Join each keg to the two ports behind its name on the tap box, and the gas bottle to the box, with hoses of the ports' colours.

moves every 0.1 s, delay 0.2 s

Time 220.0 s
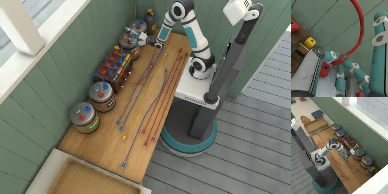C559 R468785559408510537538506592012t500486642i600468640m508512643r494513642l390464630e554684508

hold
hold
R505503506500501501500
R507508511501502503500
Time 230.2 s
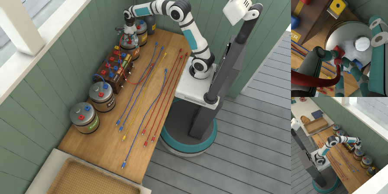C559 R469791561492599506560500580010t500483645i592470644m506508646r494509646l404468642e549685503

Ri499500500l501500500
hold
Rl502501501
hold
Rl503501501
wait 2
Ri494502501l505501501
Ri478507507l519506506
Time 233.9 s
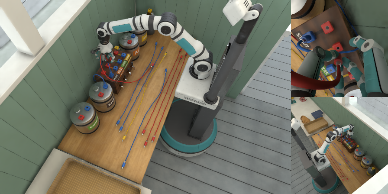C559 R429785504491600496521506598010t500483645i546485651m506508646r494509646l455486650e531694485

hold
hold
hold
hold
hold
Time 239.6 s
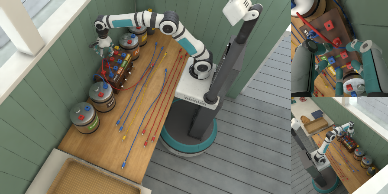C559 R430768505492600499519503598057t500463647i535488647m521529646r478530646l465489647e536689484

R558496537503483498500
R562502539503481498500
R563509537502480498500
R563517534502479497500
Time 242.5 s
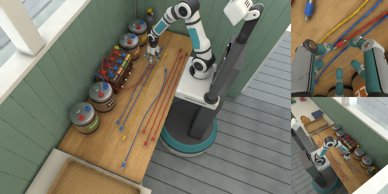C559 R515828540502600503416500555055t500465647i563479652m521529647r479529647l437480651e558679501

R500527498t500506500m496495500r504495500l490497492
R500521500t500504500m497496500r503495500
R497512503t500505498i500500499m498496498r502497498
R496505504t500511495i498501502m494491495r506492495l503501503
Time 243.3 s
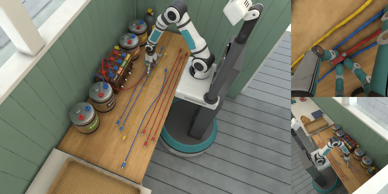C559 R512845540505599509416500554022t500481645i611464630m511514644r488517645l389464631e545690507

Ri500500501m504506503
Rt500497502m505507504r498503502l498500498
Rt500496501i500500501m505508504r497504502
R500502501t500496502m506509505
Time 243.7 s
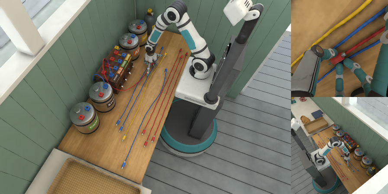C559 R512845540505599509416499554023t500479646i613463629m510514644r488516645l387463629e544691507

R498502502t500495502m507510505r497505503
R496502503m507511506r496505503
R496503503i501500499m508511505
Rm508511505
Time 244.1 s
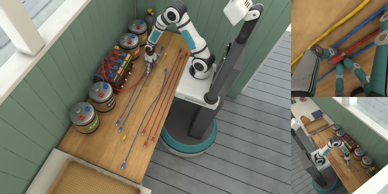C559 R511844540505599509416500554027t500476647i612464630m511515645r488518646l387464629e544691507

R499503502m509512506r495505503
Rt500501500i502499498m510513506
hold
Rm511514506r494506503
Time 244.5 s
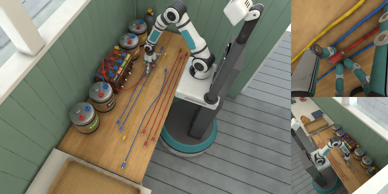C559 R511844541505599509416500554027t500475648i611464631m511515645r488517646l387464629e544691508

Rt500501499i501500499m512515507
Rt500504499m505506504r498501502
Rt500507499m501500503r501497501
Rm500499502
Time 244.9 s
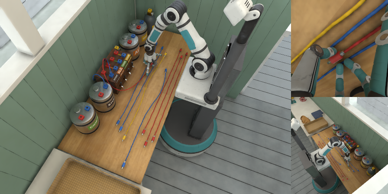C559 R511844541505599509416499554026t500476647i613464629m511515645r488517646l387464629e544691508

Rt500505500m499500502r502497501
Rt500501500m498500502r503497501
Rt500503498m499502500r502499499
Rt500519489i499500500m491490493r511488491l504501503
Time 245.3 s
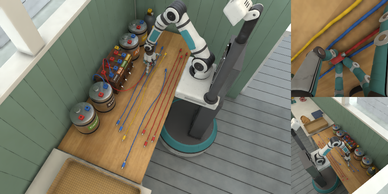C559 R510844541505599510416499554018t500481647i611464631m510511645r489513647l387464629e544691508

Rt500532477i497501503m484481483r518478481l506502505
Rt500537470i494502505m480476477r521473474l506502505
Rt500534472i494502505r521474475l506502505
Ri494502505l506502505
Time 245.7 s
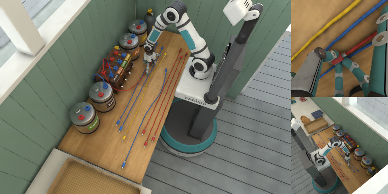C559 R510844541505599510416499554013t500486645i607465634m507512644r490512646l392465633e544691508

Ri494502504m485475478l506502505
Ri496501503l506502504
Rl507502504
Rl507502504
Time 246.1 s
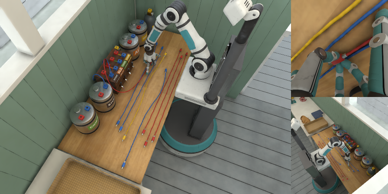C559 R510845541505599510416499554011t500487644i600468640m505512644r492512645l398467638e544691508

Rl507502504
Ri499500500r518474477l487495489
Rl486495489
Rl485495489
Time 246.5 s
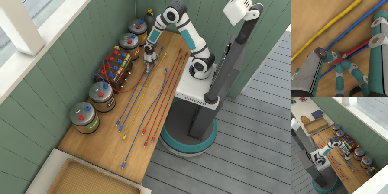C559 R510845541505599509416499554011t500487644i600468640m505512644r492512645l404469641e544691508

Rl492498494
hold
hold
hold
hold
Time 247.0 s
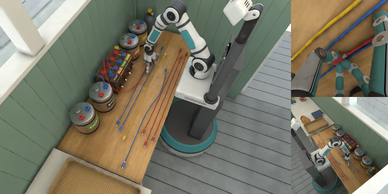C559 R510845541505599510416499554011t500487644i600468640m505512644r492512645l388464630e544691508

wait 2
R509495496
R517487493
R527473489498500501500
R536461486496501503500
R541453486495504505500
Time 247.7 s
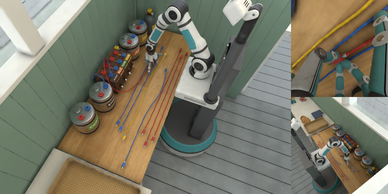C559 R516839539505600508416500554011t500487644i600468640m505512644r493512645l388464630e550686505

R540450489495508506500
R529448498497519505500
R517448508500531504500
R509449514501538503500
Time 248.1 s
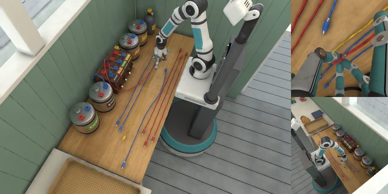C559 R530821534498600503421496561011t500487644i600468640m505512644r493512645l388464630e567674496

R506451516501539503500
R505453517501539504500
R504454517501538505500
R503454518500538506500
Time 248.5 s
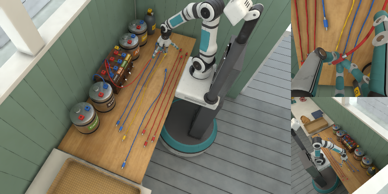C559 R534798540494600507471491595011t500487644i600468640m505512644r493512645l388464630e587667478

R503455518500539506500
R503455518500539506500
R503455518501538507500
R503455518501538508500
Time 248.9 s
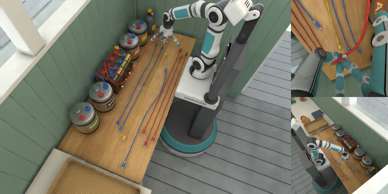C559 R535781547491599511521491597011t500487644i600468640m505512644r493512645l388464630e592667471

R503455518500538508500
R503459517499535507500
R502465514499530507500
R502478509500518505500
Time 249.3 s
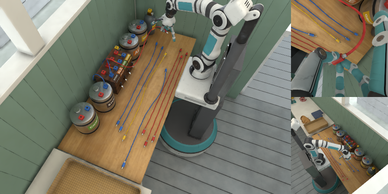C559 R536761555488598518570496571011t500487644i600468640m505512644r493512645l388464630e597667464

R501491504500507502500
hold
hold
hold
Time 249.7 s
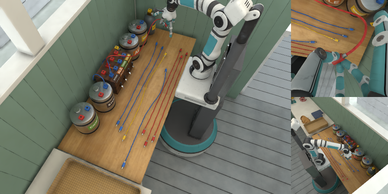C559 R537754558487597520585501553010t500487644i600468640m505512644r494512645l388464630e598667463

hold
hold
R500501500
hold
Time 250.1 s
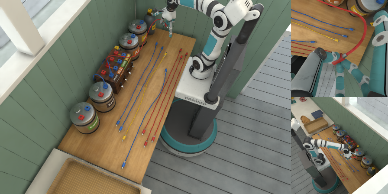C559 R537754558487597520584500554010t500487644i600468640m505512644r494512645l388464630e598667463

hold
hold
hold
hold
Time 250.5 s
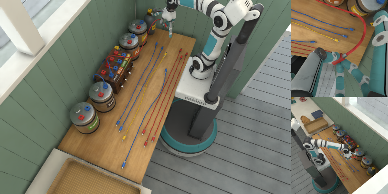C559 R537754558487597520584500554010t500487644i600468640m505512644r494512645l388464630e598667463

hold
R492501501504498502500
R481503502508496505500
R465506502514493510500
R452508502518491515500
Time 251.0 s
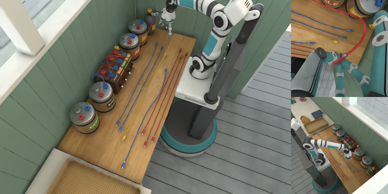C559 R534755558485596523583500555010t500487644i600468640m505512644r494512645l388464630e598667462

R447507501521490518500
R447506499522490520500
R454504497520491519500
R466503496515493516500
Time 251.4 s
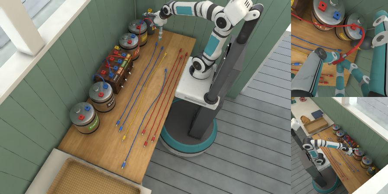C559 R511758560458578546574500567010t500487644i599468640m505512644r494512645l388464630e600667463

R476502497512495513500
R480501497511496511500
R479501496510495511500
R479501495509494511500
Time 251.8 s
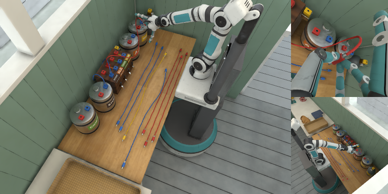C559 R499758559442560555569501572010t500487644i599468640m505512644r493512645l388464630e599667465

R480502496509492511500
R480503496509489512500
R478506493509484515500
R476509491510480518500
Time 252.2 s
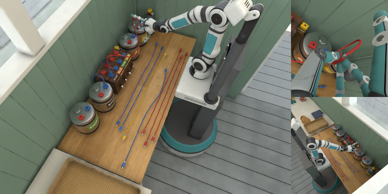C559 R490758557429543556562500579010t500487644i599468640m505512644r493512645l388464630e594667469

R476518492508483517500
R477529496505489513500
R478536499504494510500
R480539503503497506500
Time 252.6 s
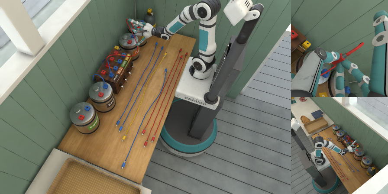C559 R478766553409517539540502592010t500487644i599468640m505512644r493512645l388464630e575670489

R482538506
R486531506
R491522504
R496512502
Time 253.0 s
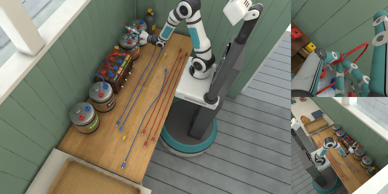C559 R470781555408511537537501593010t500487644i599468640m505512644r493512645l388464630e557681504

hold
hold
hold
hold
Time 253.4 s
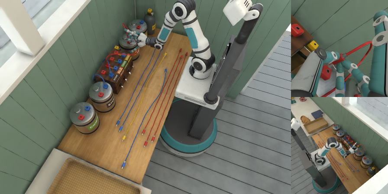C559 R468784556408511537537501593010t500487644i599468640m505512644r493512645l388464630e555684506

hold
R501498500
hold
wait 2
R503500503500499501500
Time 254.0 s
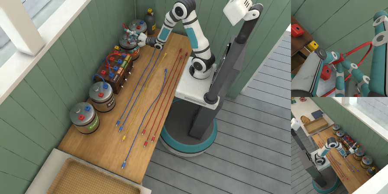C559 R468784556408511537537501593010t500487644i599468640m505512644r493512645l388464630e555683506

R505502507
R506504510499499501500
R506505510499499502500
R504505507
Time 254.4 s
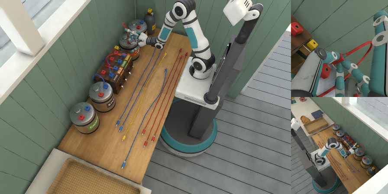C559 R470785558407510536536502593010t500487644i599468640m505512644r493512645l388464630e555685509

R502506503
R501506500
R501506500
R501505499
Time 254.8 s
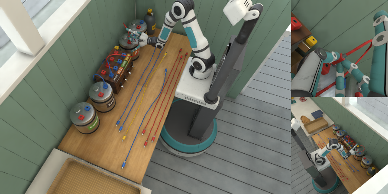C559 R470788560407509535536503593010t500487644i599468640m505512644r493512645l388464630e554687511

R502504499
R501503499
R501503500
hold
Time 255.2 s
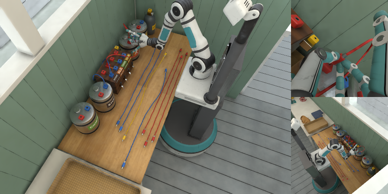C559 R471790560407509535536503593010t500488644i599468640m505512644r494512645l388464630e553688513

R501502500
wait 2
R501503500501500500500
R501505499502500500500
R501506499503500500500
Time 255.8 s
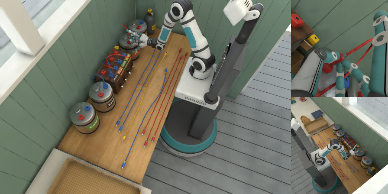C559 R470790560407509535536503593010t500488644i599468640m505512644r494512645l388464630e552689514

R501506499
R501506500501500500500
hold
hold
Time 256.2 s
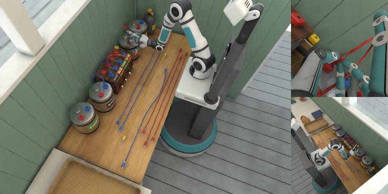C559 R471791560407507535535500593010t500488644i599468640m505512644r494512645l389464630e551691515

Rl502501501
Rt500517486m494490491r506489490l503502502
Rt500489497m506508500r494508500l504503503
Rt500487497l504503503
Rt500487496m506508499r494508499l502503502
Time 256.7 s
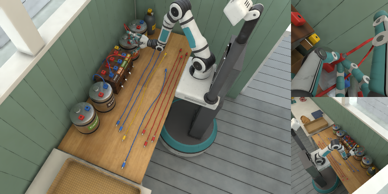C559 R471792560407507535535500594010t500488644i599468640m506512644r494512645l389464630e551691515

Rt500490502m506509500r493508500l499502500
Rt500499503m504506500r494508501l496501498
Rt500502504m502503500r496506502l494500496
Rt500504502m500501500l494499495
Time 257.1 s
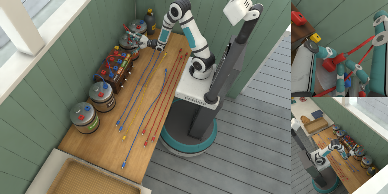C559 R470792559407507535535500594032t500474640i599468640m513522643r490518642l391465631e551691515

Rl498499498
Rt500500502m501499502r497503503l501499501
Rt500498503m501498503l502499502
Rt500497502r496502503l502500501
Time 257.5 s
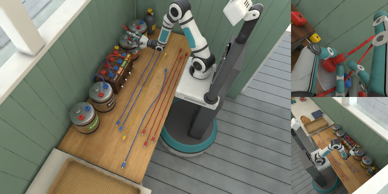C559 R470792559407507536536500593033t500477644i599468640m514524644r488519643l386464628e551691515

Rt500498501l502500501
Rt500499501m500499501
R500498502
R498496503500500499500
R498493502498502493500
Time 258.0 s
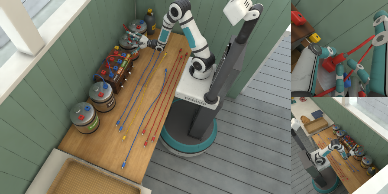C559 R470792559407507536536500593034t500474646i599468640m515522647r487519645l388463629e551691515

R499491501495504487500l500501501
R500490500492510482500
R499490499490515479500l500501500
R499490498488515478500r500501501l501500500
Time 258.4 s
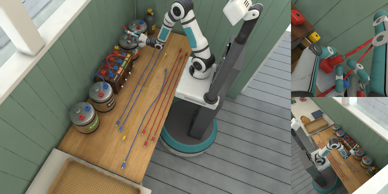C559 R470790560411521539540500592036t500474647i599468640m515522647r485521646l388463629e556682505

R499490498487513478500
R499491499485508478500
R498492500484503478500
R499493502484501477500
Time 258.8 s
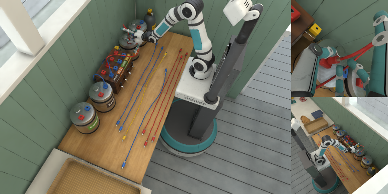C559 R469788560429550549556499583037t500474647i599468640m515522647r484522647l389464630e563675493

R499494502483500476500
R499495502482500475500
R499495502482500475500
R499496503483500475500
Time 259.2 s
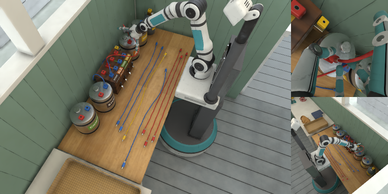C559 R469786560452580535559500581037t500474647i599468640m515522647r485522647l389464630e565674491

R499498502484500477500
R499499501487500482500
R501499500493500490500
hold
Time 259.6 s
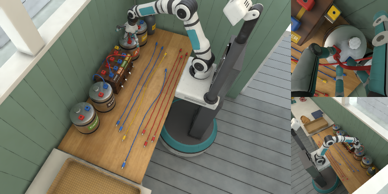C559 R468785561483598512558500581037t500474647i599468640m515522647r485522647l389464630e554681499

hold
R501499500
Rt500515500i490503505m495492500r506492500l510503508
Rt500516500l516505512
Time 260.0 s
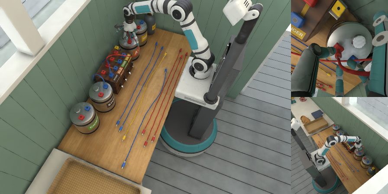C559 R469784560492599506558500581037t500474647i599468640m515522647r485522647l389464630e550684501

Ri478507510m495492500r506492500l520507513
Ri478507508m494492499r506492499l521507511
Ri478507507m495493499r505493499l522507509
Ri477508505l522507507
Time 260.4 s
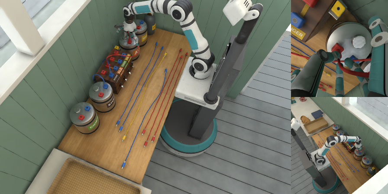C559 R468785561492599506558500581015t500489647i585472647m510514647r490514647l405469641e550684501

Rt500501499i477508503l522507506
Rt500502499i477507501r503495499l520507504
Rt500503498i479507500m499499500r504494498l518506503
Ri482506499r505492497l517506502
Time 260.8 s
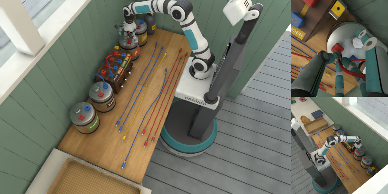C559 R468785561492599506558500581007t500489647i561480653m507509647r493510647l428477650e550684501

Rt500504498i484505499r505492496l516505502
Rt500505497i485505499m499499500r505492495l516505501
hold
R501502500
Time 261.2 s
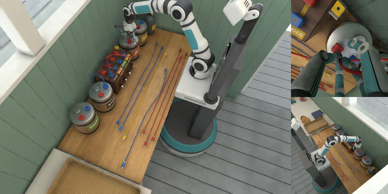C559 R468784561492599506558500581005t500489647i536488653m507508647r494508648l451484653e550684501

R501506500
R501510500t500501500i484505496m499500499r500501499l516505498
R502514500t500502500r499501499l516505498
R502517499t500504500i484505495r498502499l516505498
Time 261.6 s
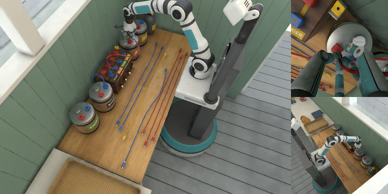C559 R468785561492599507558500581005t500489647i528491652m508508647r495507647l459487653e550684502

R501520499t500507498r496503502l516505496
R501521499t500509497r494504505l516505496
R501520500t500509495i494502497m497499499r496499503l514505496
R501514502499500499500
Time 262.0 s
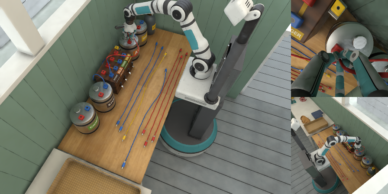C559 R469788560491599507558500581006t500490648i513496648m507510647r494509645l479493650e549685502

R501510502
R501506502t500499500i497500499m498497499r500497502l507502496
R501502501t500499499m497495498r502493500l510503494
R501499501i495501498m496493497r503491499l513504492
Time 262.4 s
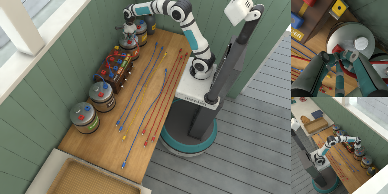C559 R468788560492599506558500581006t500490647i512497648m507510648r494510646l486496649e549685502

Rt500502498i493502496m496494497r502492499l514505491
Rt500505497i491504495m497498498r501494498l513506491
Rt500507497i489506493m498500499r500496498l513507491
hold
